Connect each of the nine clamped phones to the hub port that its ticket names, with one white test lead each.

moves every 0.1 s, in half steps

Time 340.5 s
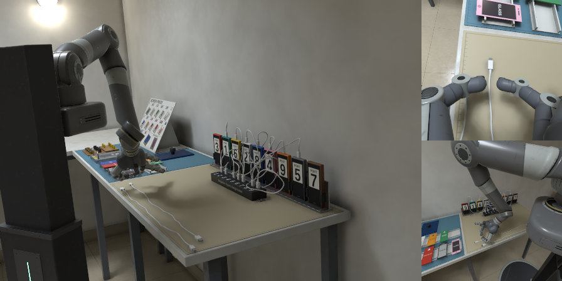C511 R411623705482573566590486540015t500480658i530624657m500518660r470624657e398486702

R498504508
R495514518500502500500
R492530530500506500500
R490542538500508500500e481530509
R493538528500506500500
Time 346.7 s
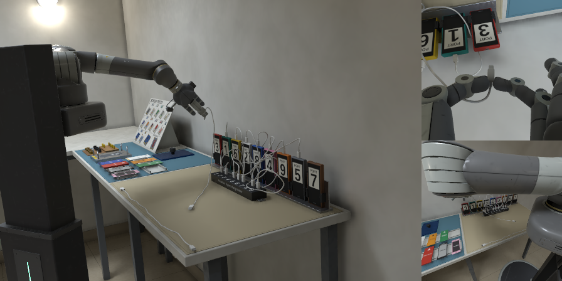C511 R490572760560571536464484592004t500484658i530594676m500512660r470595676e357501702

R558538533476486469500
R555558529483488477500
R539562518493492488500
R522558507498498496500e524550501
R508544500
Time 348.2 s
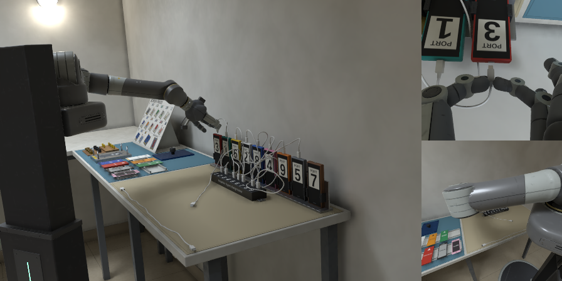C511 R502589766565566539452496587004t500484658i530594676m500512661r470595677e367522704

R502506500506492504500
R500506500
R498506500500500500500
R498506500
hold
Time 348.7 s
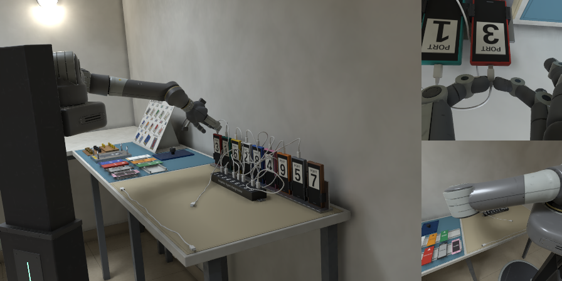C511 R502590766563566541450494586004t500484658i530594676m500512661r470594677e368523704

Ri500501500
Rt500507495m500490494r500500499
Rt500509494m500488493
Rt500510494m500485492
R500502500498500506500t500511493m500484490
R500502500493500512500m500483490
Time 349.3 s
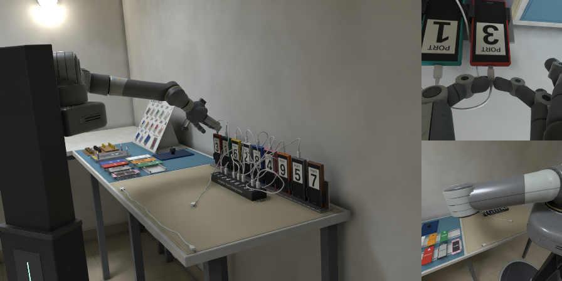C511 R501590766562567541450494586004t500485658i530595676m500512661r470594676e368522704

R502502502489502519500m500484490
R502502502483504525500t500509494m500486492r500500501
R502502502479506527500t500508495i500499501m500487493r500499501
R504502500479506525500t500507496m500489494
R504502500479506525500t500506496m500490494r500499500
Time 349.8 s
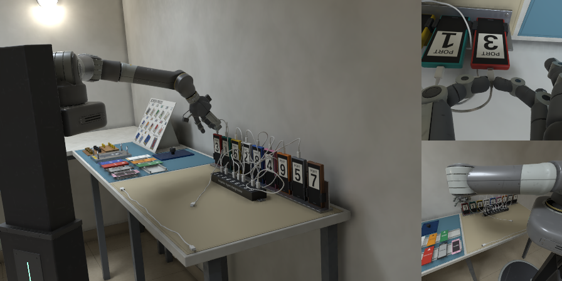C511 R501591766547584527454497589004t500485657i530594677m500513661r470594677e382510706

R502502500479504525500t500507495m500488493
R504502502479504525500t500508495m500486492
R502502502479504525500t500509494i500500499m500485491r500501500
R502504500479502525500t500510494m500484491
R504504500481502527500
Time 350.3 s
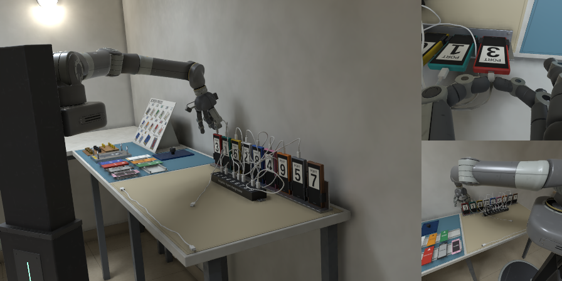C511 R501591766527596507457506590005t500485657i530593676m500513661r470595676e404507704

R504504500485502525500i500501500
R504504498491500520500
R500506500493498518500
R498506500495500516500
R502504498498500508500
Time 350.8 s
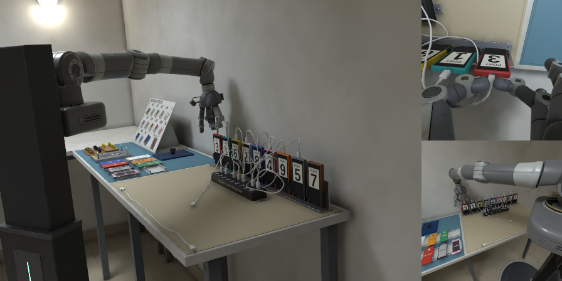C511 R501590766510599497457507590005t500485658i530595676m500512660r470595677e429511694

hold
hold
Rt500510494m500483490
hold
R500504502498500500500t500514492i500501499m500477486r500501499
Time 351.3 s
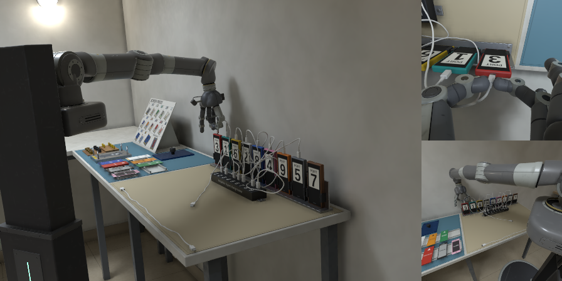C511 R502590766509599497456507590005t500484658i530594676m500512660r470595677e431512694

R498504502494500498500t500516490i500501500m500475483e548530470
R496506500494500498500t500515491i500499500m500477485r500500499e542530472
R496512498t500517489i500499500m500474482e500508500
R496514500i500499500e473492515
Rr500500501e479496513
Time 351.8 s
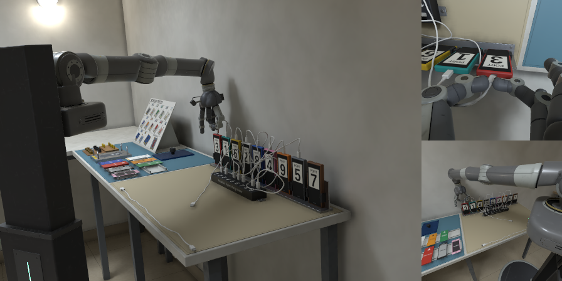C511 R501591765511599493457511590004t500484659i530594676m500511659r470594676e435514691

Rt500518488m500475484
hold
hold
R498506500
R498502500t500516490m500478487
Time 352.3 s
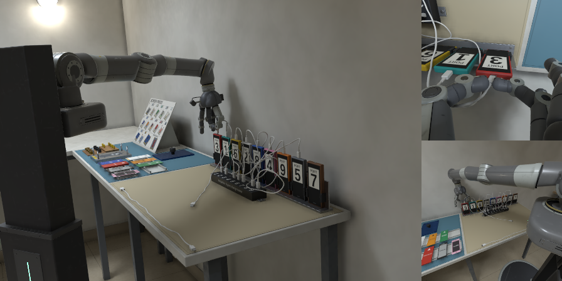C511 R501591765511599493457511590004t500484659i530594676m500511659r470595677e434514691

Rt500514491m500481489
R496502504t500513492m500483491
Rt500511493m500486492r500499500
Rm500485492
Rm500486492
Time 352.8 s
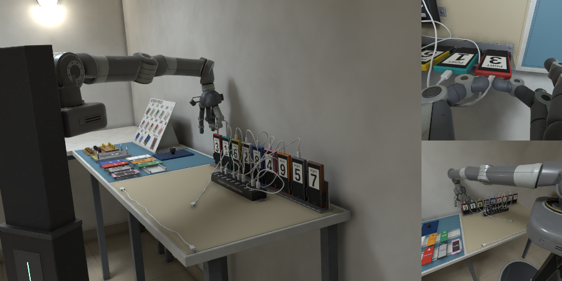C511 R501591766511599493457511589004t500484659i530594676m500511660r470593677e435515691

Rt500510494m500486493r500501500
hold
Rm500487493
Rt500512493i500502499m500484491r500502499
R500508500t500518488i500505498m500475483r500504498
R500512498t500522484i500503499m500470477r500503498
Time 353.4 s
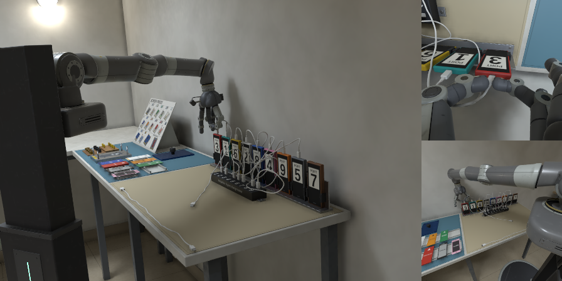C511 R501591766511599493457511589004t500484659i530596675m500511660r470596676e436515691

R502518498i500501500m500469477r500500499
R502522502i500498501r500498501
R500524502t500523484
R500526502i500498501m500470479
R500530502
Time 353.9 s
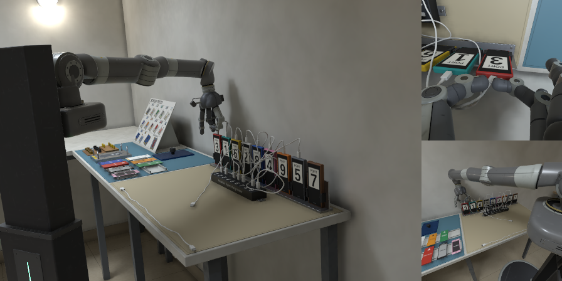C511 R501592765512599493457511589004t500483659i530596676m500510658r470596676e438517689

R498534502
R500534502500500502500
hold
hold
R498536502e494510502
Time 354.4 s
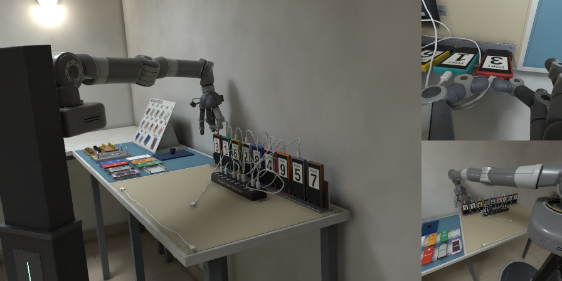C511 R501592765512599493457511590004t500483659i530595676m500510658r470595676e438517689

R498540500e492510504
R500544500e496514502
R500546500e502520496
R500546500e504520496
hold
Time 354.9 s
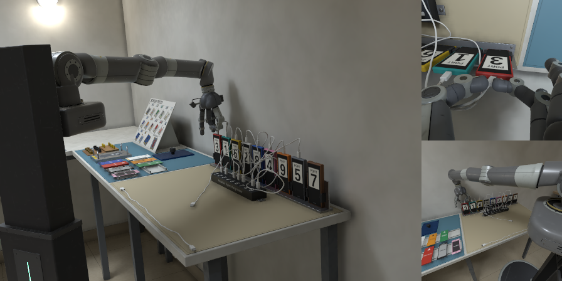C511 R501592765513599494457511589005t500482658i530595676m500510657r470595676e437516690

hold
hold
R500542500t500521487i500502499m500473484r500502499
R500540500t500512493i500514493m500487493r500514493e496512500
R500534500t500500498i500524486m500503501r500522487e488506503
